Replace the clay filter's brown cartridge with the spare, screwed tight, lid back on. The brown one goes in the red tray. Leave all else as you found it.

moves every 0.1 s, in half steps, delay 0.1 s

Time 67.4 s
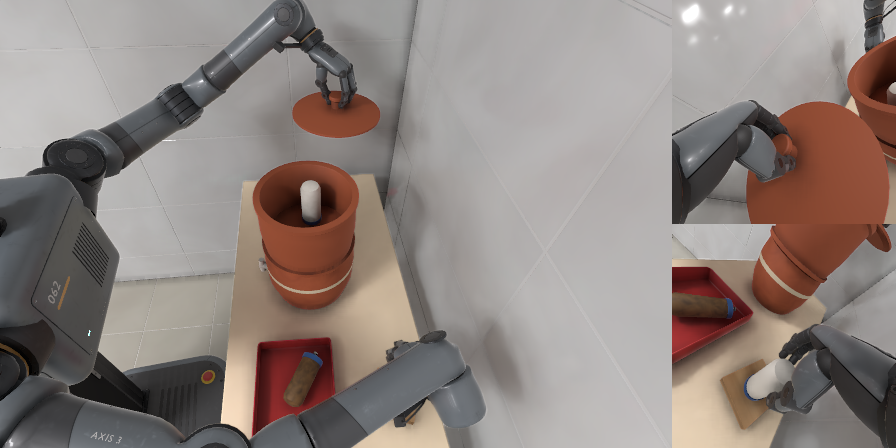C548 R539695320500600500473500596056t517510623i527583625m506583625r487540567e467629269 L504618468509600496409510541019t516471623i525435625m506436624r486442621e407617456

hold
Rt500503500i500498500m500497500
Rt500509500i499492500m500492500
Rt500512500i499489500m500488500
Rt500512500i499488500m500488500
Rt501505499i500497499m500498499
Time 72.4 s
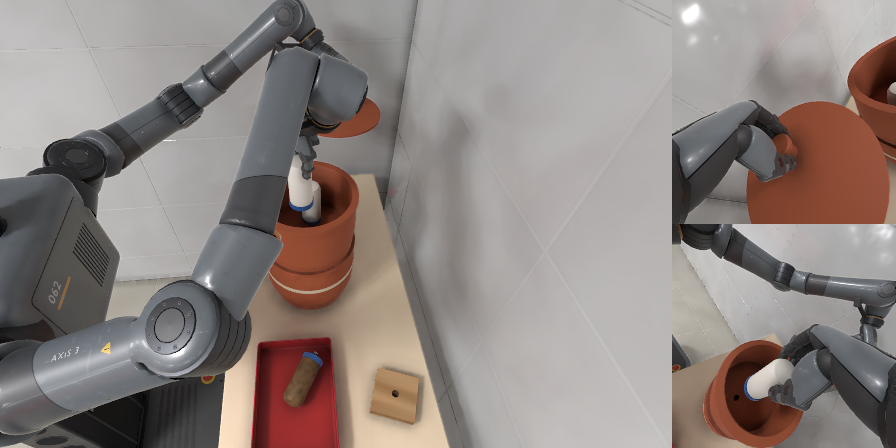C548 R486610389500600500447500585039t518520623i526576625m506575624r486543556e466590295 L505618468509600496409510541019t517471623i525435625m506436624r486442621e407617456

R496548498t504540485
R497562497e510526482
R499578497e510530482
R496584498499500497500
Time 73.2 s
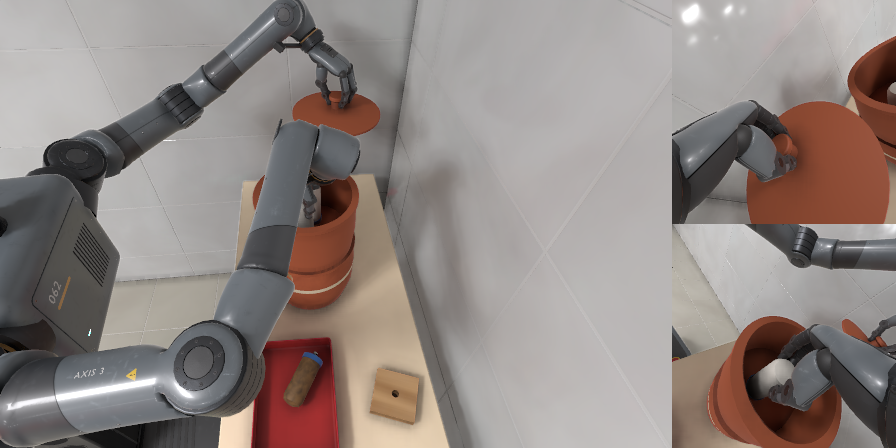C548 R486639390501600499447501585039t517520623i526576625m506575625r486543556e470603289 L505618468509600496409509541019t517471623i525435625m506436624r486442621e407617456

R497520497
R496516498
R498512499
R498512499e500498500
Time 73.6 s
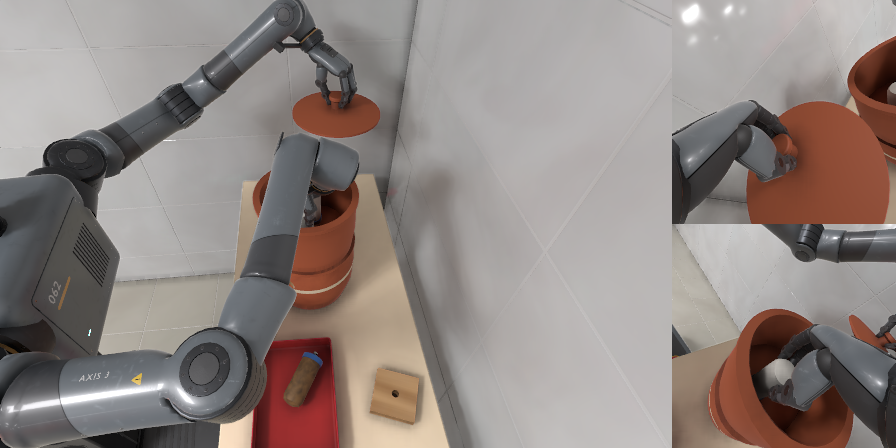C548 R486644390501600499447501585039t517520623i526576625m506575625r486543556e470606288 L505618468509600496409510541019t517471623i525435625m506436624r486442621e407617456

hold
R499504497
R499504497
hold
R499504497500504500500
R499504497500522500500
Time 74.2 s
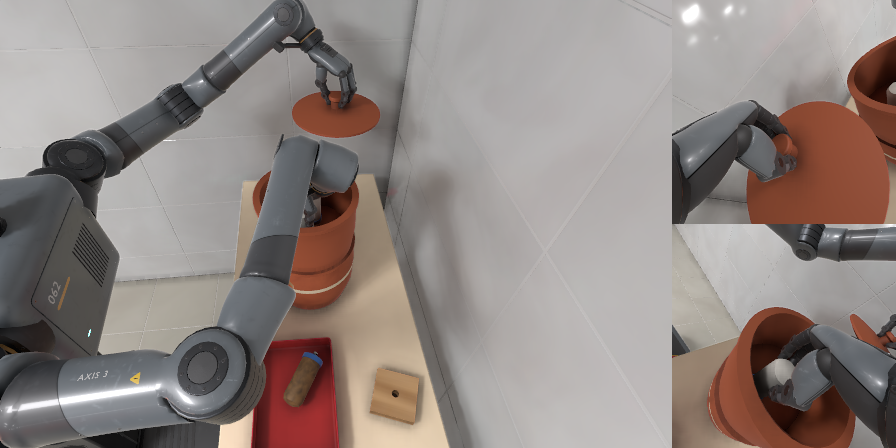C548 R486644390501600500447501585039t517520623i526576625m506575625r486543556e470605288 L504618468509600496409510541019t517471623i525435625m506436624r486442621e407617456

R497504497499546502500
R497502497502570501500
R497502497502588501500
R496502498502592501500
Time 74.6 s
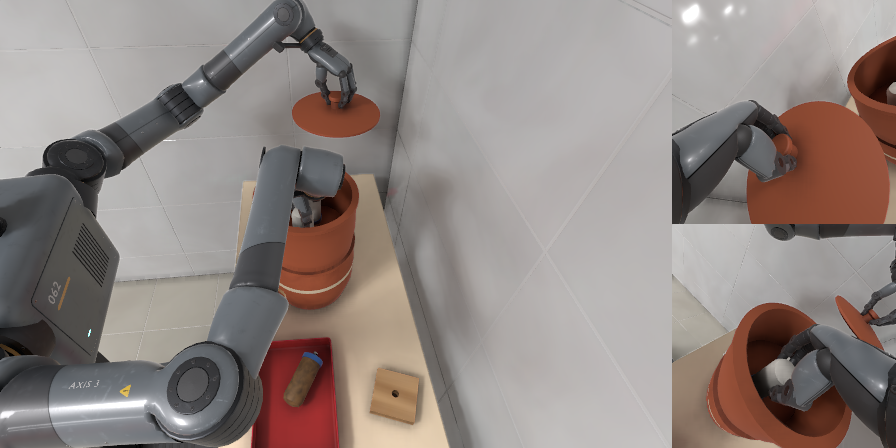C548 R485644390501600499485501599039t516520623i526576625m506575625r486543556e469599278 L504618468509600496409510541019t517471623i525435625m506436624r486442621e407617456

R495502498502592501500t504538486i498478494m500480493e486444483
R495502498502594501500
R494502499502594501500
R494500499502596501500
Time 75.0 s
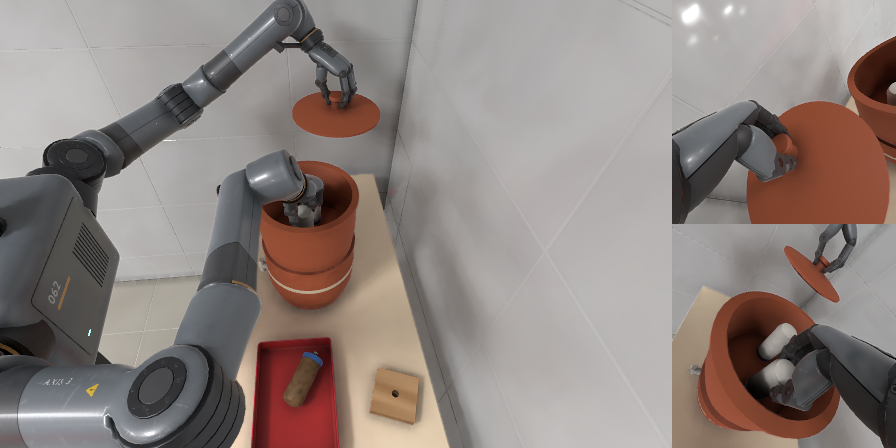C548 R485644390500600499552501585039t515520623i526576625m506575625r486543556e467590278 L504618468509600496409509541019t517471623i525435625m506436624r486442621e407617456

R494500499503600499500t506537487i498478495
R494500499501602498500e491478575
R496500500500600500500
R496500500500600500500e481486592
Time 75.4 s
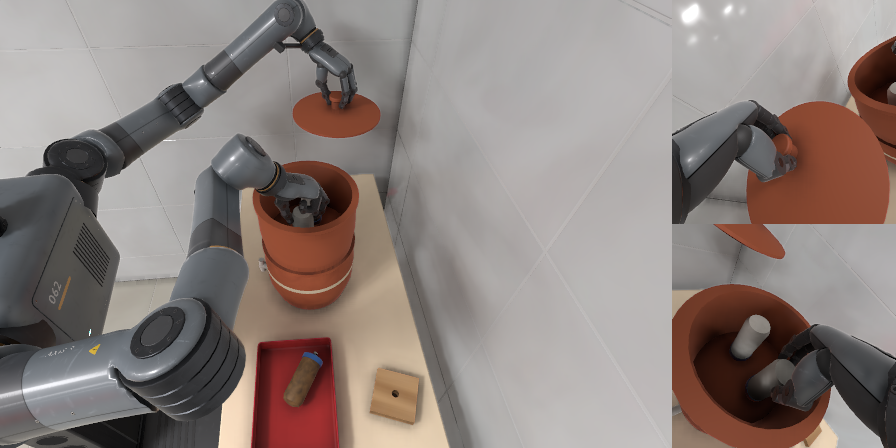C548 R485644390500600500596500527039t516520623i526576625m506575625r486543556e465586293 L505618468509600496409509541019t517471623i525435625m506436624r486442621e407617456

R496498500501600498500t506538486
R496498500501590498500
R496498500501572498500e475498566
R494498499501546498500e478488545
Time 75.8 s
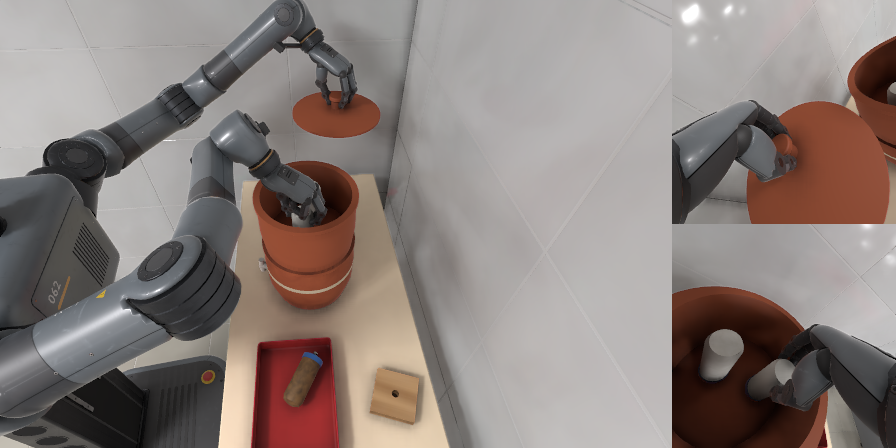C548 R485644390500600500592500460039t516520623i526576625m506575625r486543556e460585310 L505618468509600496409509541019t517471623i525435625m506436624r486442621e407617456

hold
R495498498498504499500t506538486i498476494m500479493
hold
Rt505537487i498478494m500480493
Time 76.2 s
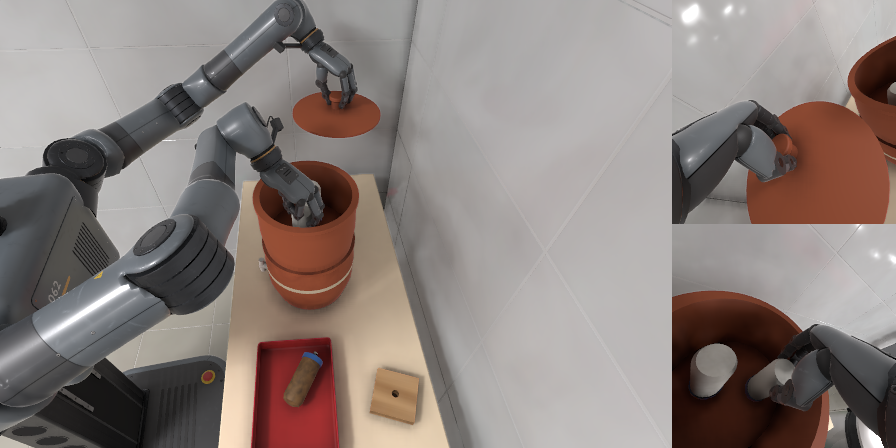C548 R485644390501600499585499447039t517520623i526576625m506575625r486543556e459584312 L505618468509600496409509541019t517471623i525435625m506436624r486442621e407617456

Rt502519496i499489498m500490497
R496496500t499500500i500500501m500499500e492488503
R496490500t500499500i500501500m500501500e488480503
R496486500t500498500i500501500m500501500e488478501
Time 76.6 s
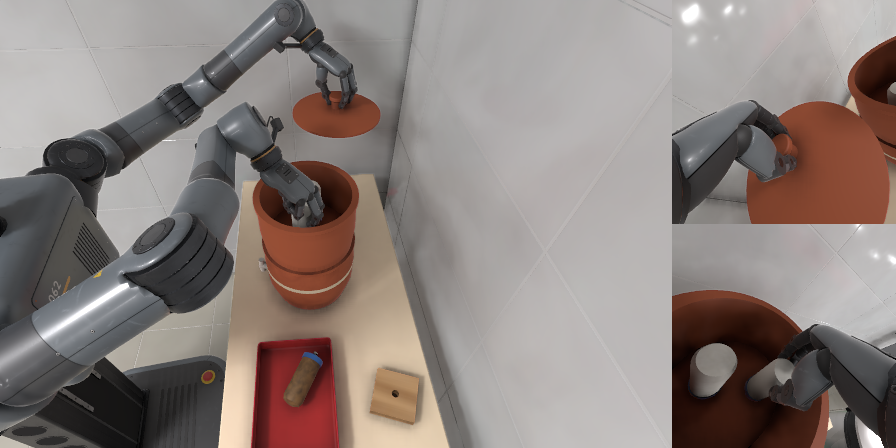C548 R485644390500600499585499448042t517519624i526578626m506577625r486543556e457582313 L505618468509600496409509541019t517471623i525435625m506436624r486442621e407617456

R496478498500490500500i500501499m500501499e493478490
R496472498500474500500t500497500i500502500m500502500
R495478496500448500500t500492500i501506500m500506500r500498504
R498490495500420500500t500494500i500503500m500504500r500497506
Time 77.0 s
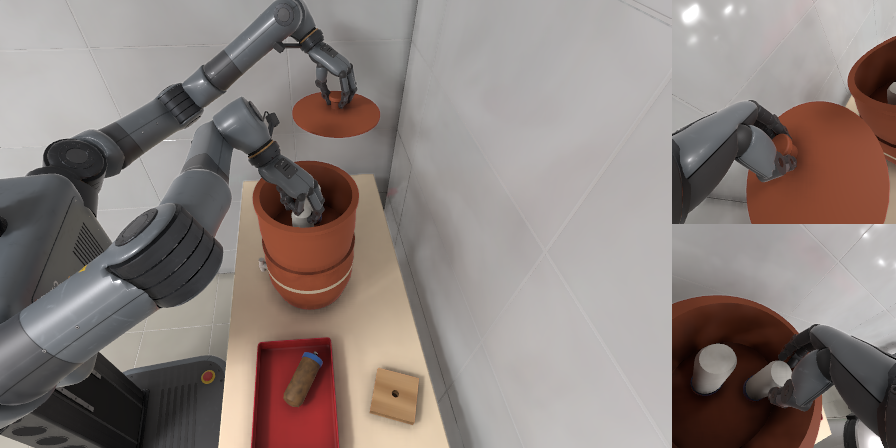C548 R485639391500600499592499460046t517517623i527580625m506579625r486543557e458578307 L504618468509600496409510541019t517471623i525435625m506436624r486442621e407617456

R500498496500404500500i500500499m500501500r500498507
R500498496500398500500t500499500r500499506
R498498495500398500500t500501500r500500504
R498500495500398500500r500500503
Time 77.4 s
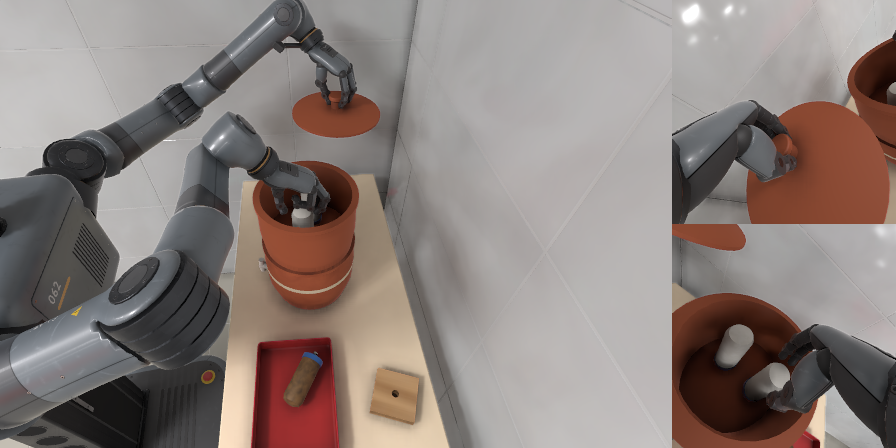C548 R485639390500600499595500531053t517512623i527581624m506581625r487540564e464581288 L504618468509600496409510541019t517471623i525435625m506436624r486442621e407617456

R500500496500398500500e512530429
R502500496500400500500
R501498498502402501500
R501498498501406503500
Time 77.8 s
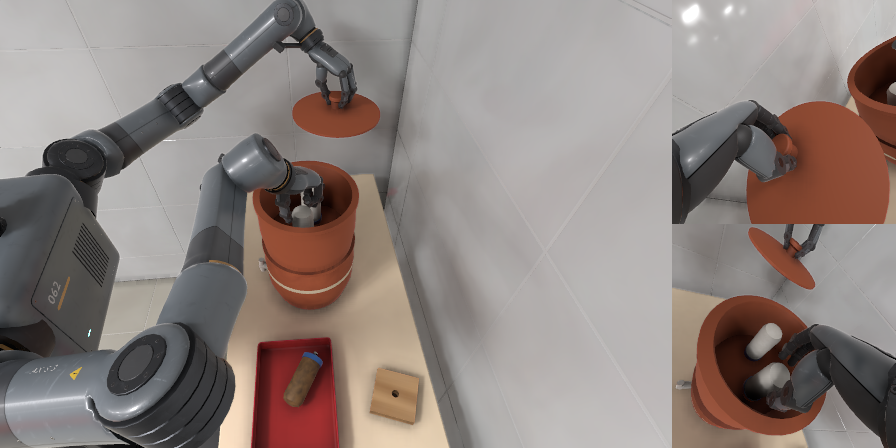C548 R485639389501600499539500592052t517512624i527581624m506581625r487540566e466588276 L504618468509600496409510541019t517471623i525435625m506436624r486442621e407617456

R503498497499408502500e511534509
R503500499500410500500
R500498500500410500500
R500500500498404499500
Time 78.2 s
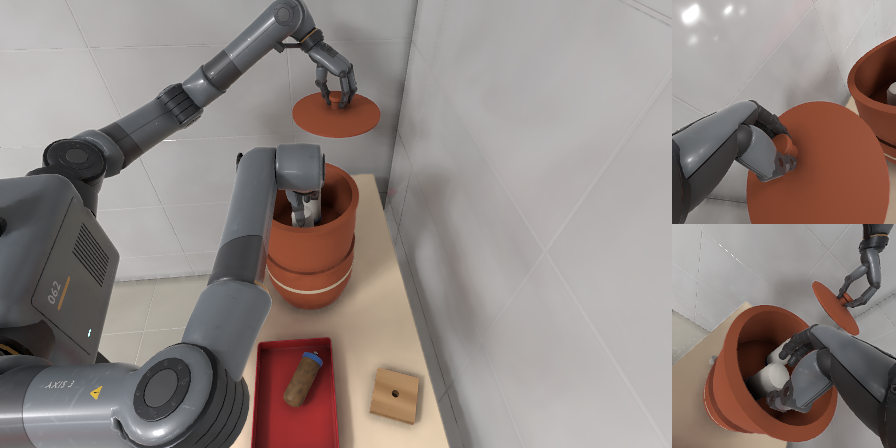C548 R485639389501600500480501598052t517512624i527581624m506581625r487540566e469598282 L504618468509600496409510541019t517471623i525435625m506436624r486442621e407617456

R500500500498400499500e501530592
R500500500498398499500 Lt505464484i498525490
R500504500498404499500
R500522500497430501500
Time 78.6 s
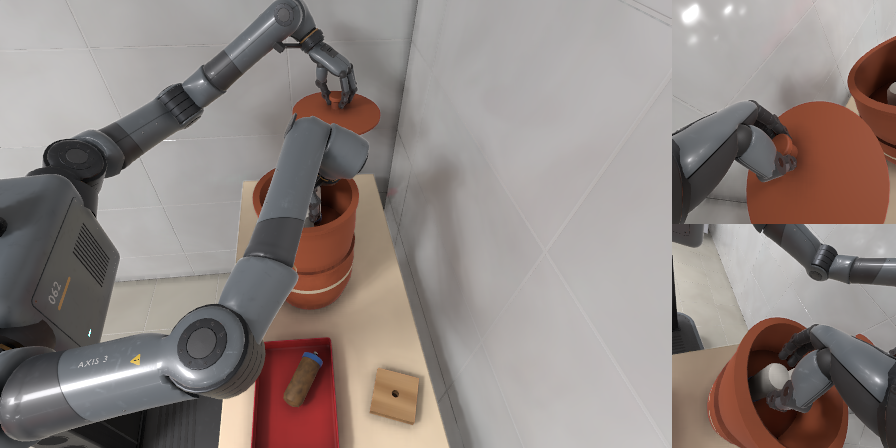C548 R486639390500600501414500551052t517512624i527581624m506581625r487540566e467603303 L505618468509600496409509541019t517471623i525435625m506436624r486442621e407617456

R501532498498456499500
R501522494500480500500
R501506494500494500500
hold
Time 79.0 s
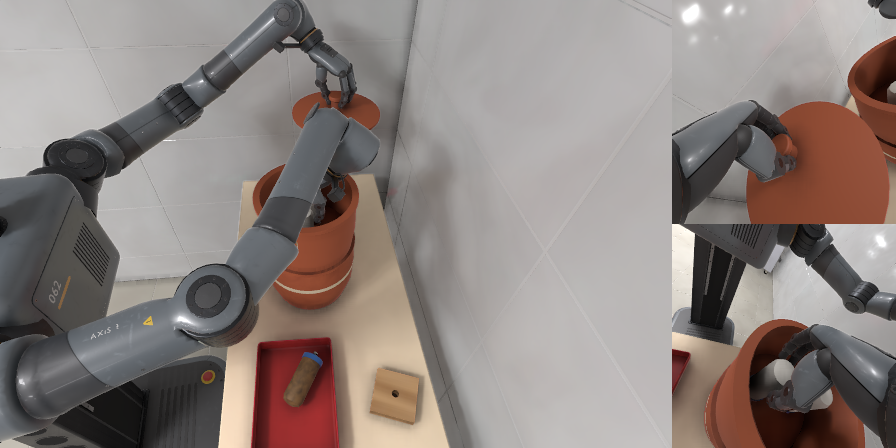C548 R486644389499600501406499533052t517512624i527581624m506581625r487540566e465605311 L504618468509600496409509541019t517471623i525435625m506436624r486442621e407617456

hold
hold
hold
R500498500
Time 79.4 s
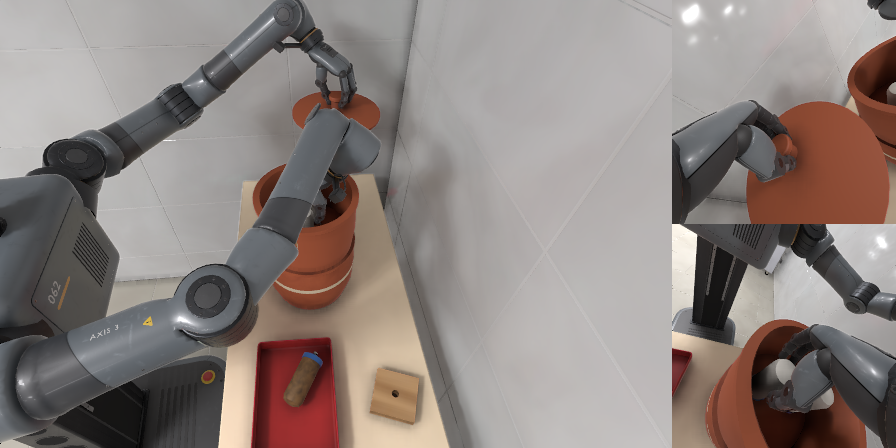C548 R486644389499600500405499533052t517512624i527581624m506581625r487540566e465605311 L504618468509600496409510541019t517471623i525435625m506436624r486442621e407617456

hold
hold
Ri500499500m500499499
R499500497t500506500i499494500m500493499
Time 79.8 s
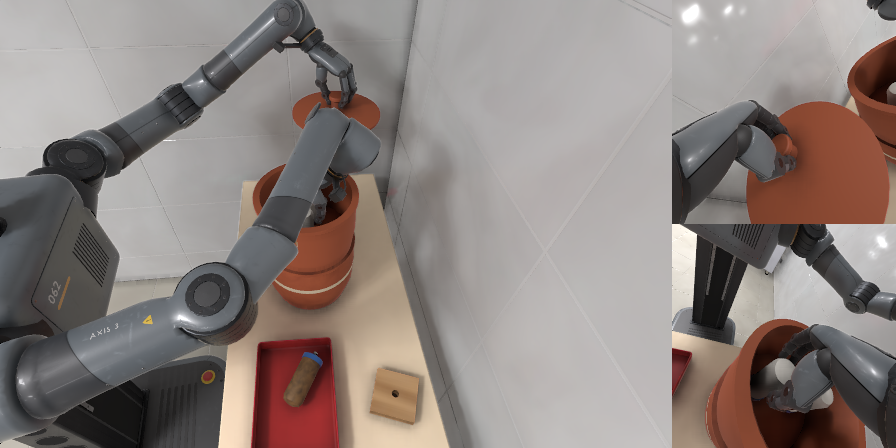C548 R486644390499600500405499533052t517512624i527581624m506581625r487540566e465605311 L504618468509600496409510541019t517471623i525435625m506436624r486442621e407617456

Rt500512500i499488500m500488500
Rt500512500i499488500m500489500
Rt500502500i500499500m500499500
Rt502518496i499493499m500493497r500500498
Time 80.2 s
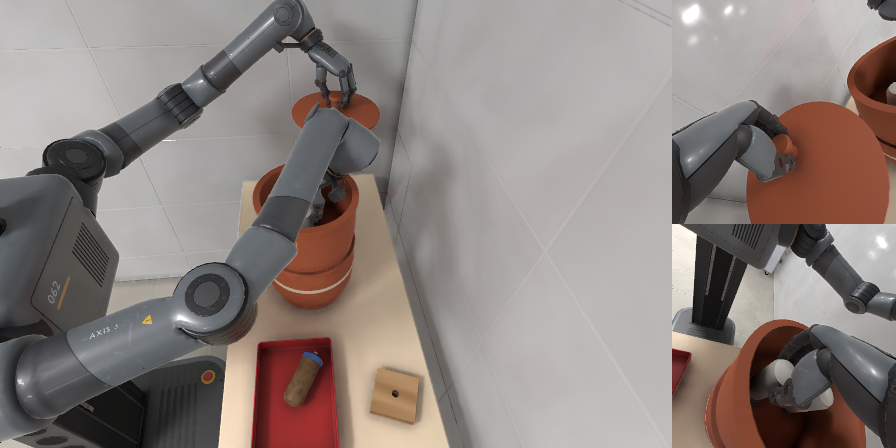C548 R486644390499600500405499532042t517517624i526577625m506576625r487540566e465605311 L504618468509600496409510541019t517471623i525435625m506436624r486442621e407617456

Rt503534489i499485496m500486494r500500497
Rt504539486i498480495m500481493
Rt504540485i498476494m500478492r500500497
R499498497501516498500i498475494m500477492r500500497e509492475
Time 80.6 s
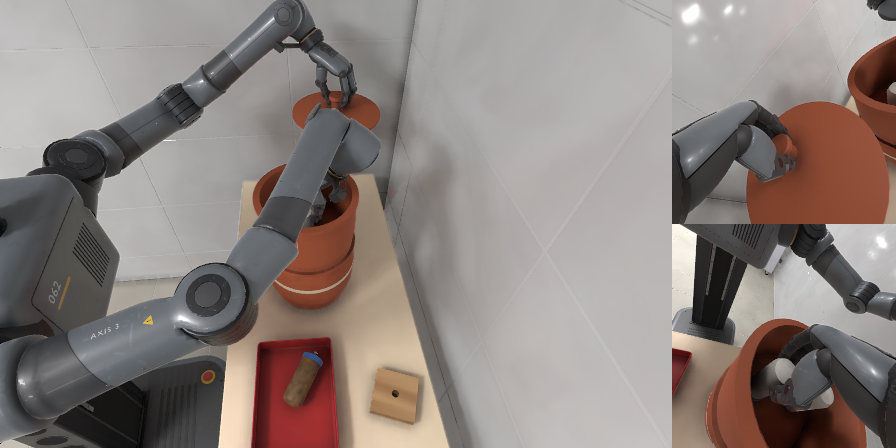C548 R486644390499600500405499533039t517521623i526577625m506576624r487540563e465605311 L504618468509600496409510541019t517471623i525435625m506436624r486442621e407617456

R499498497501540498500
R499498497500568500500r500500497
R499498497500594500500
R499498497502606501500e512478387
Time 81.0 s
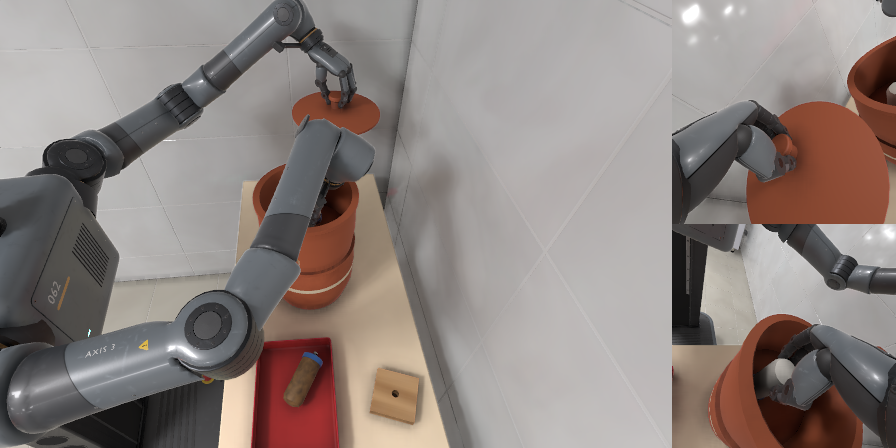C548 R486644390500600499431501573039t516521624i526576625m506576624r487540560e469604294 L504618468509600496409510541019t517471623i525435625m506436624r486442621e407617456

R499498497502606501500i498476494r500501498
R499498497502600501500e487436425
R499498497503592499500
R498498499503588499500r500501498
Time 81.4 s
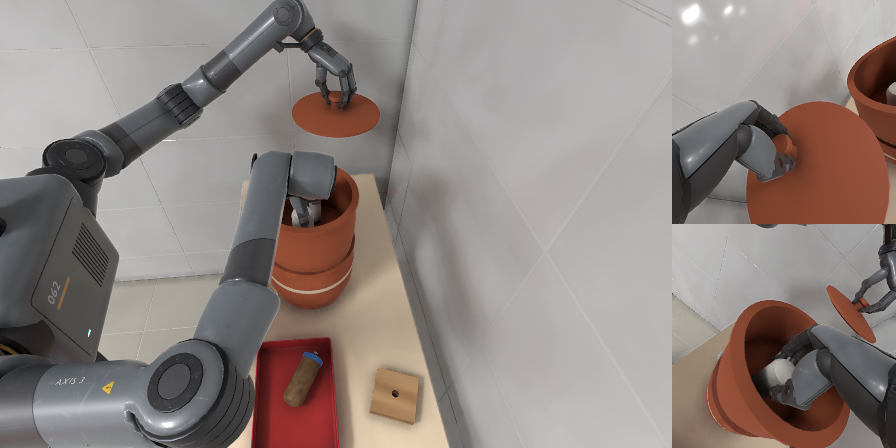C548 R485644389500600499499501600039t516520624i526576625m506576624r487541558e467592278 L504618468509600496409510541019t517471623i525435625m506436624r486442621e407617456

R498498499502586501500e478438490
R496498498502584501500e479442508
R496498498502588501500e480448526
R496498500502598501500
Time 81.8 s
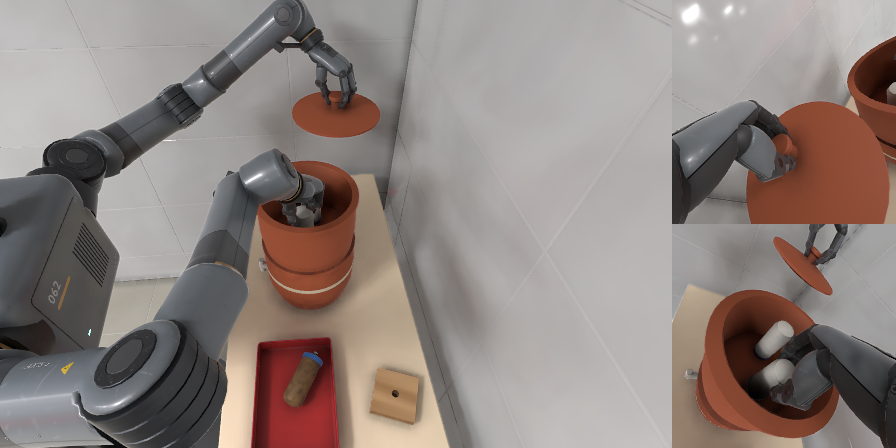C548 R485644390500600499560501580039t516520624i526576625m506576624r487542556e463580280 L504618468509600496409509541019t517471623i525435625m506436624r486442621e407617456

R496498500502606501500e484466567
R497498501502608501500t506539485i498477494m500479493r500501500
R497498501500610500500
R497498501500612500500e472490603
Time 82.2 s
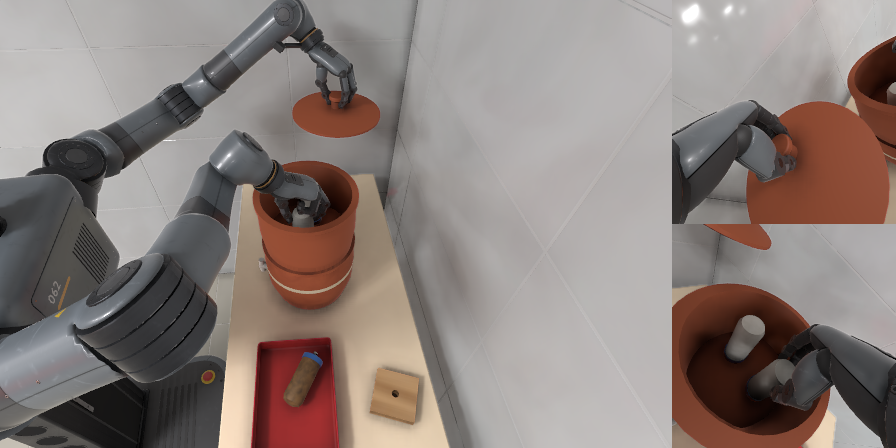C548 R485644390499600500599501511039t516520623i526576625m506576624r486543556e459575296 L504618468509600496409510541019t517471623i525435625m506436624r486442621e407617456

R497498501500604500500
R498498499500582500500
R498498499500556500500
R498498499500528500500
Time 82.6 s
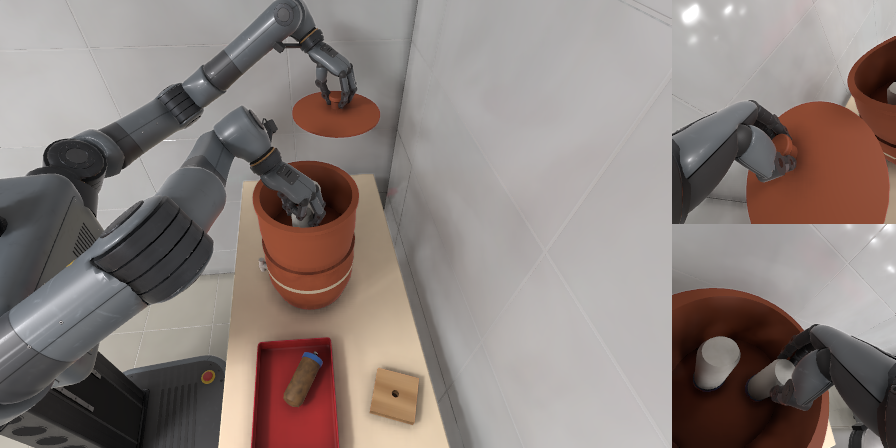C548 R485644390500600500586500449039t516520623i526576625m506576624r486543556e454576313 L505618468509600496409509541019t517471623i525435625m506436624r486442621e407617456

Rt507540484m500478492
Lt507463484
hold
Rt504526493i499486497m500487496
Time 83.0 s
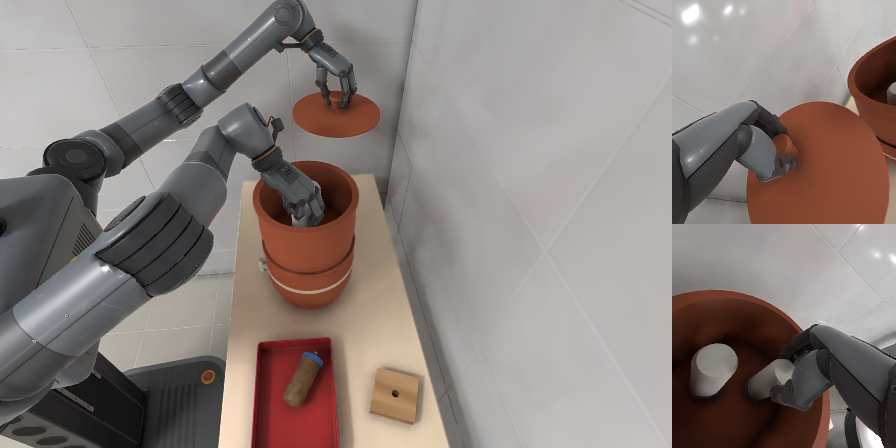C548 R485644390500600500585500448039t516520623i526576625m506575624r486543556e454577314 L505618468509600496409510541019t517471623i525435625m506436624r486442621e407617456

R498494499t500504500i500497500m500498500
R498492499t500499500i500501500m500501500
R498486499t500499500i500501500m500501500
R496480498500494500500t500499500i500502500m500502500
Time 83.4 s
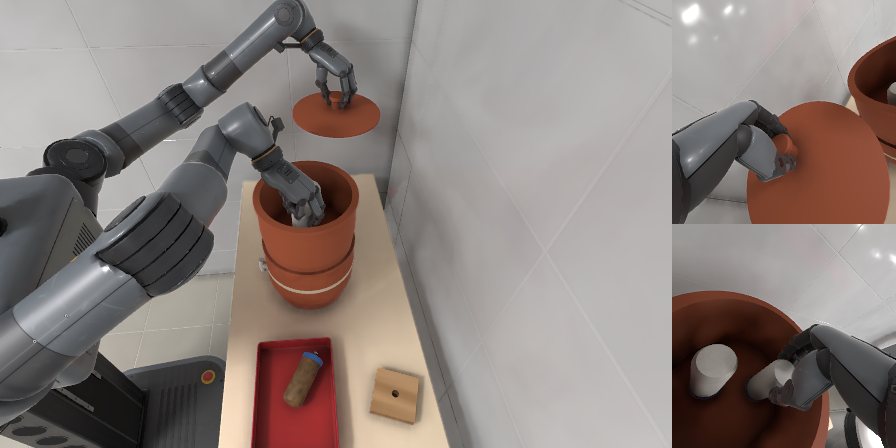C548 R485643390500600500585500448043t516517624i526578625m506577625r486543556e454576314 L505618468509600496409509541019t517471623i525435625m506436624r486442621e407617456

R496474498500478500500t500498500i500502500m500502500
R496478498500456500500t500492500i501506500m500506500r500499503e505478459
R498488495500428500500t500494500i500504500m500504500r500498506e515480432
R499496493500408500500t501496500i500501500m500501500r500497507e523492412
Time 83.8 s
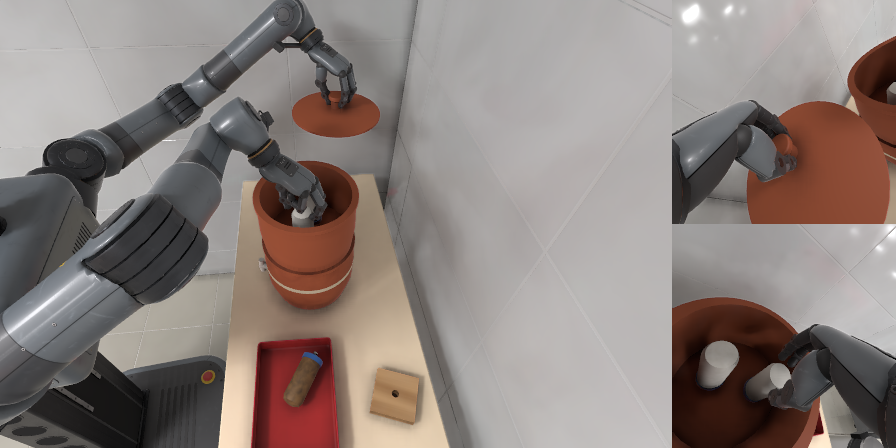C548 R485639391500600500598500479053t516512624i527582625m506582625r487542559e456572305 L504618468509600496409510541019t517471623i525435625m506436624r486442621e407617456

R499500493500400500500t501500500m500499500r500498506
R498500495500398500500r500499504
R497500497502398501500r500500503e521524413
R499500497502400501500
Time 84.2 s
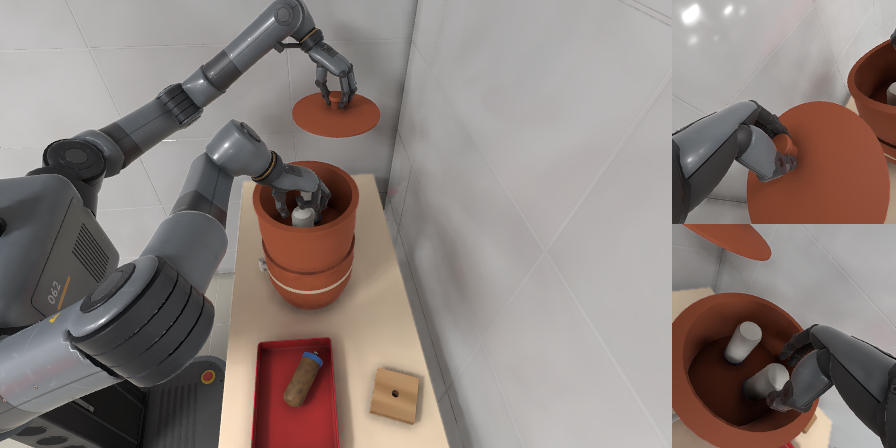C548 R485639390500600499585501552052t517512624i527581625m506581625r487540565e461576286 L505618468509600496409510541019t517471623i525435625m506436624r486442621e407617456

R500498496503404499500
R500498496503406499500
R502498496500408500500
R503500499500412500500e524566500
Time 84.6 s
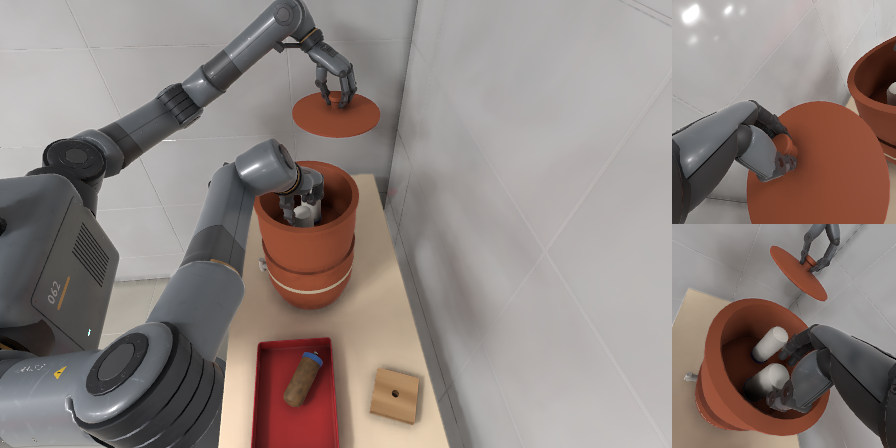C548 R485639389500600499530500595052t517512624i527581625m506581625r487540566e464584277 L504618468509600496409510541019t517471623i525435625m506436624r486442621e407617456

R502500501500408500500e531598518
R503502499498402499500
R503500497498398499500
R500498500500398500500 Lt505464484
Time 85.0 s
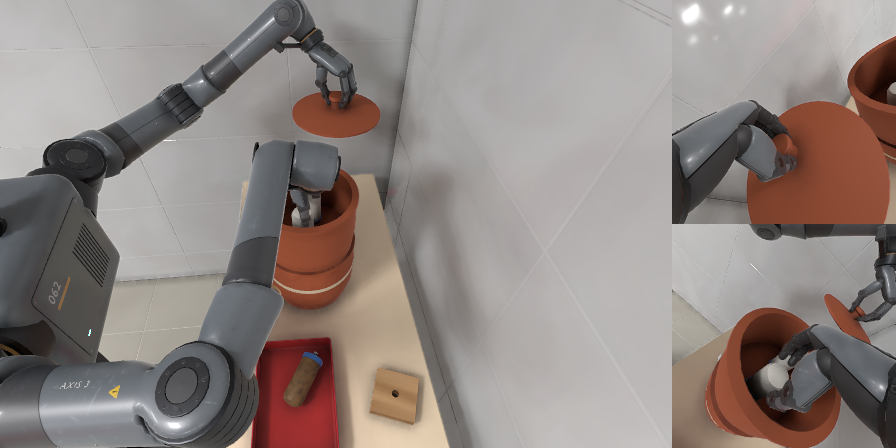C548 R486639389500600500459500591052t517512624i527581625m506581625r487540566e469601285 L505618468509600496409509541019t517471623i525435625m506436624r486442621e407617456

R497500501500398500500
R498502499498400499500e477494617
R498516499498420499500
R498530499499450497500
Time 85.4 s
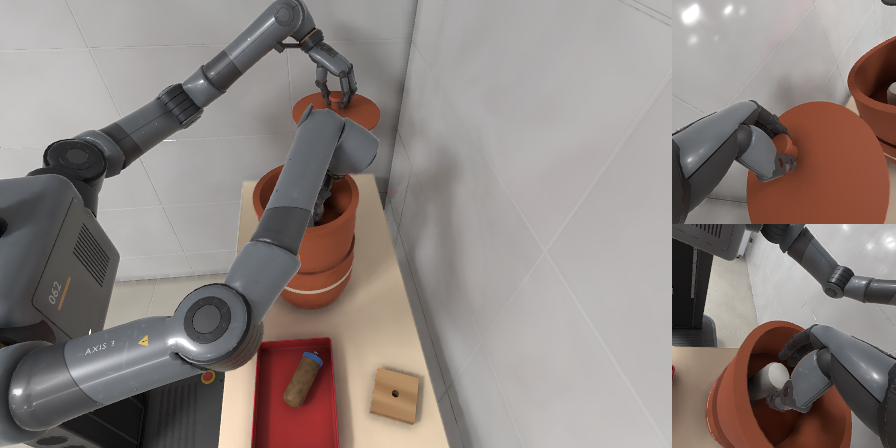C548 R486640390499600501410498543052t517512624i527581625m506581625r487540566e466603307 L504618468509600496409510541019t517471623i525435625m506436624r486442621e407617456

R500528496497476497500
R500510496498492499500
hold
hold
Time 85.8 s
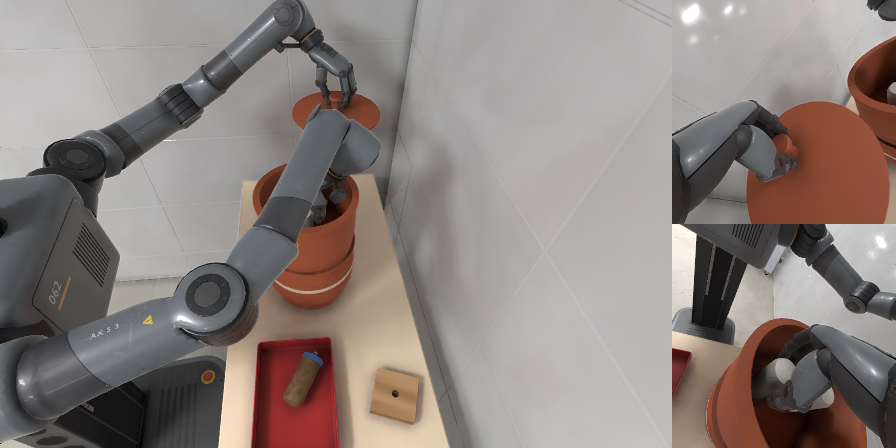C548 R486644390499600500405499533052t517512624i527581625m506581625r487540566e465605311 L505618468509600496409509541019t517471623i525435625m506436624r486442621e407617456

R499498497499500497500t500502500i500499500m500498500
Rt500507500i499493500m500492500
Rt500512500i499488500m500488500
Rt500511500i499492500m500498500
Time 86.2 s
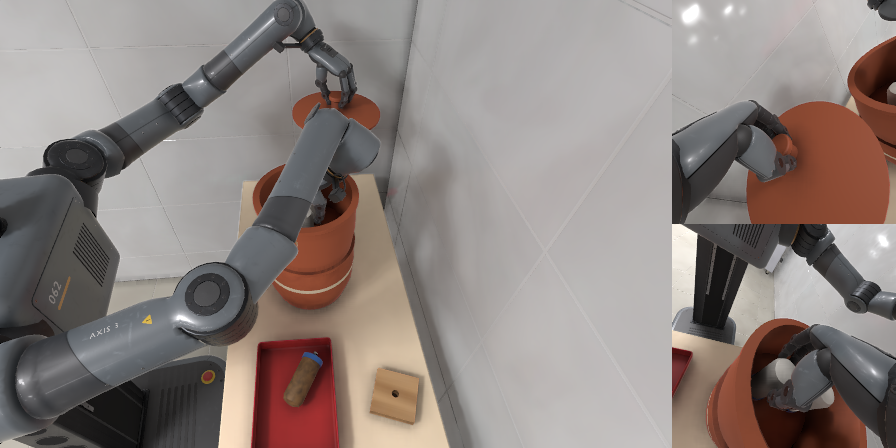C548 R486644390500600500405500532043t517518624i526577625m506577625r487540566e465605311 L504618468509600496409510541019t517471623i525435625m506436624r486442621e407617456

Rt500506499i500497499m500497498
Rt502522495i499490498m500490496r500500498
Rt504536487i499482495m500481493r500500497
Rt504537486i498479495m500479493
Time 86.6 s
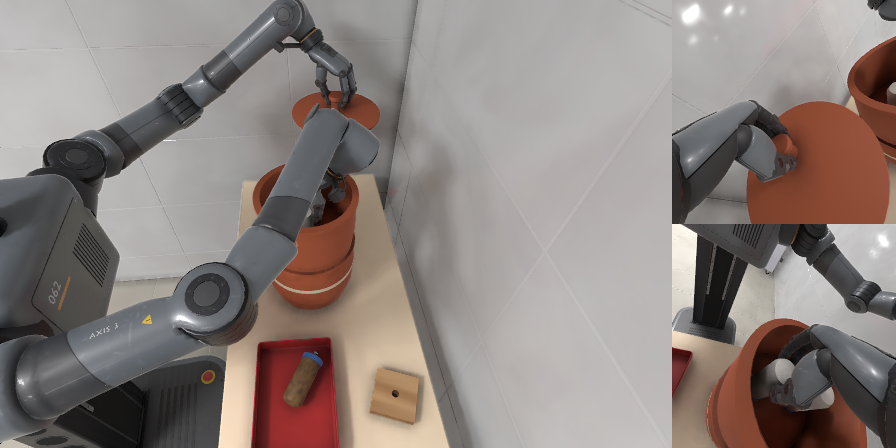C548 R486644390500600500405500533039t517521623i526577625m506577624r487540564e465605311 L504618468509600496409510541019t517471623i525435625m506436624r486442621e407617456

R498498499500502500500t504539485i498475494m500476492r500500497
R500498500500520500500r500500497
R501498498500546500500t505539485e519502441
R501498498503576499500r500500497
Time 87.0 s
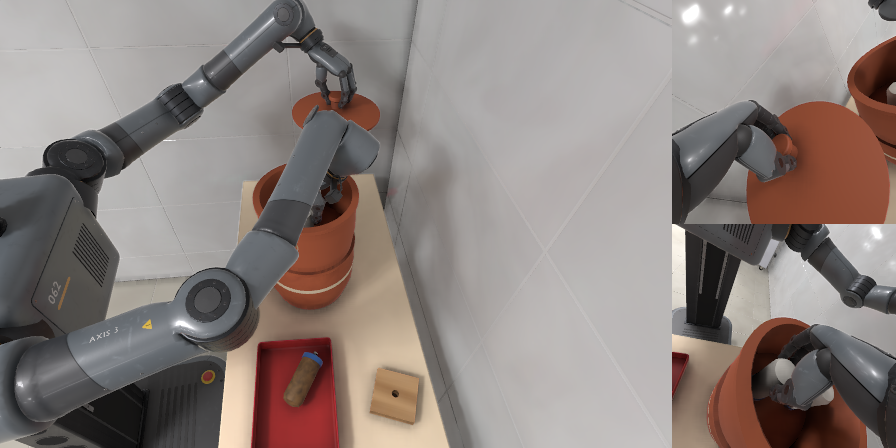C548 R486644390500600499412500548039t516521623i526576625m506576624r487540561e467605305 L504618468509600496409510541019t517471623i525435625m506436624r486442621e407617456

R501498498503598499500e521490383
R499498497502606501500
R499498497502606501500r500501498e497454407
R499498497504600502500e486430428
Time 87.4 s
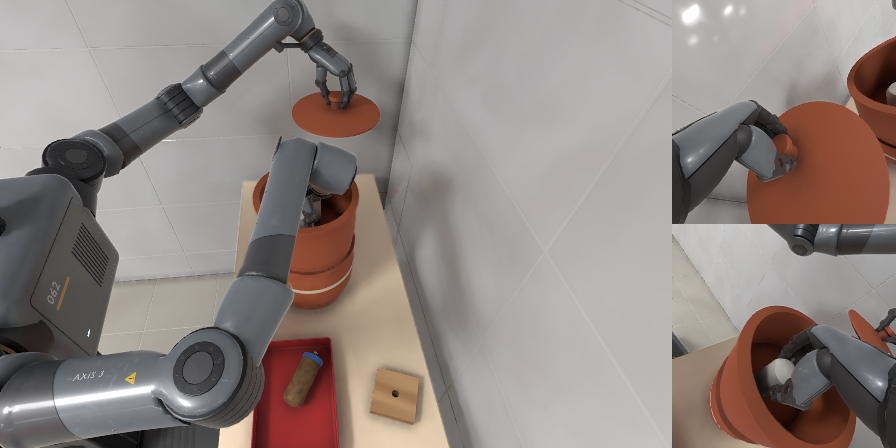C548 R486644389500600499469501595039t517521623i526576625m506576624r487540559e469600283 L504618468509600496409510541019t517471623i525435625m506436624r486442621e407617456

R499498497504590502500
R498498499502586501500r500501499
R498498499502584501500e478438495
R498498499503584499500e477440512
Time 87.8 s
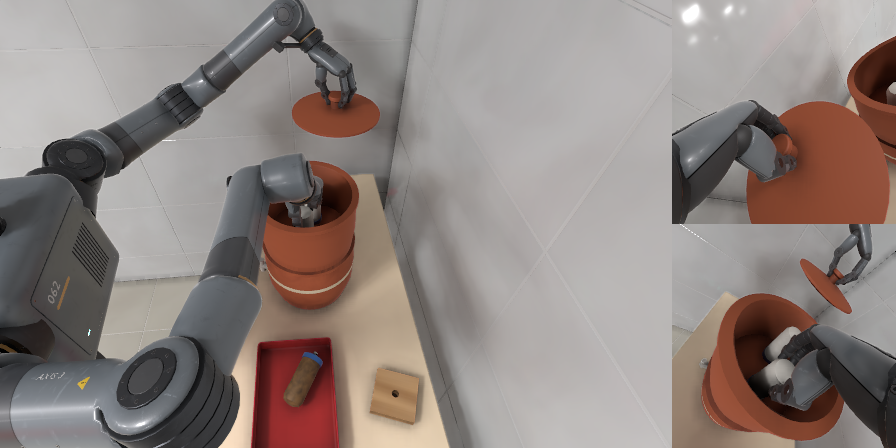C548 R485644390500600499534501594039t517520623i526576625m506576625r487542557e465585277 L504618468509600496409510541019t517471623i525435625m506436624r486442621e407617456

R497498501502590501500i498477494r500501499
R497498501502600501500e485462550
R497498501502608501500
R499498502502610501500
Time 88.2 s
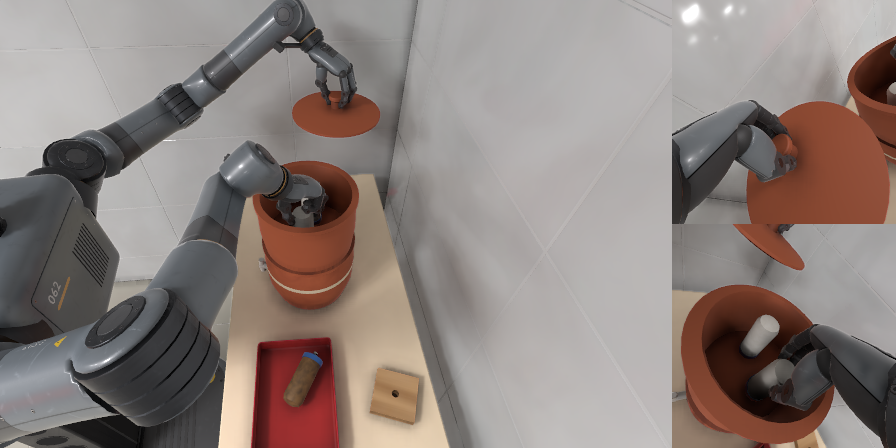C548 R485644390499600500593501537039t517520623i526576625m506576625r486543556e461577288 L504618468509600496409509541019t517471623i525435625m506436624r486442621e407617456

R499498502500610500500e477482597
R499498502500610500500
R500498500501600498500
R500498500500578500500e477510573
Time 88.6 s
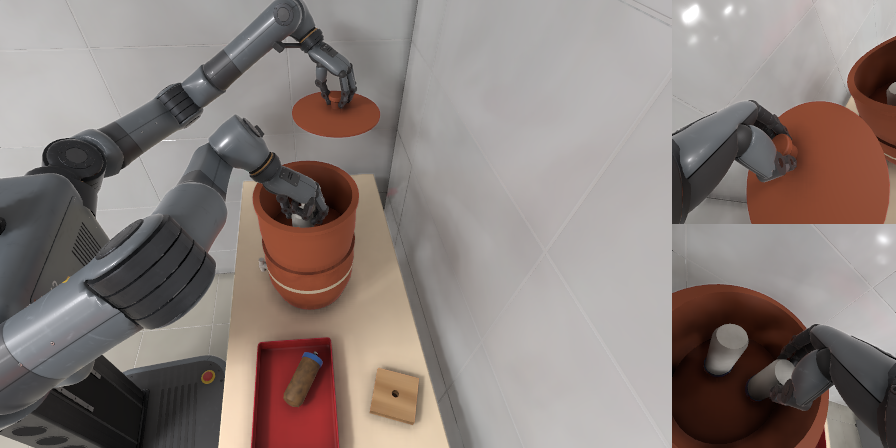C548 R485644390500600500595500469039t516520623i526575625m506575625r486543556e456575308 L504618468509600496409510541019t517471623i525435625m506436624r486442621e407617456

R498498499500550500500
R498498499500524500500i498479494m500479493
hold
hold
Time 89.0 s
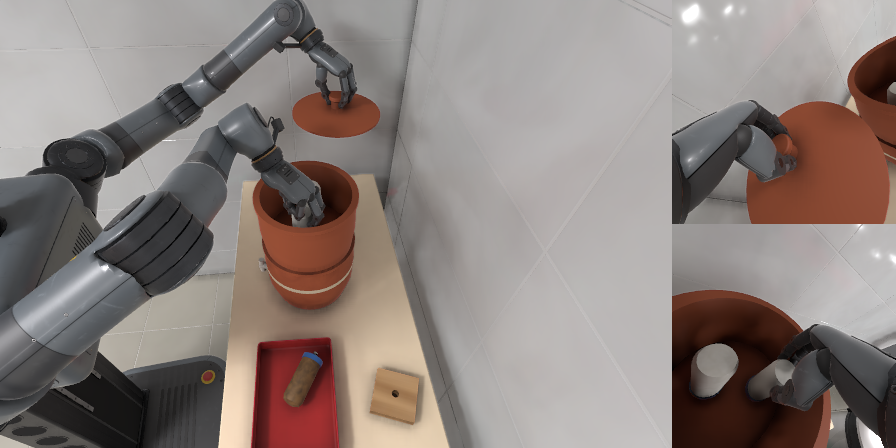C548 R485644390500600500585500448039t516520623i526575625m506576625r486543556e454577314 L504618468509600496409510541019t517471623i525435625m506436624r486442621e407617456

hold
R498496499t503521495i499489498m500489497
R498492499t500499500i500499500m500499500
R498488499i500501500m500501500
R498482499501496498500t500499500i500502500m500502500
R496474498501484498500t500499500i500502500m500502500
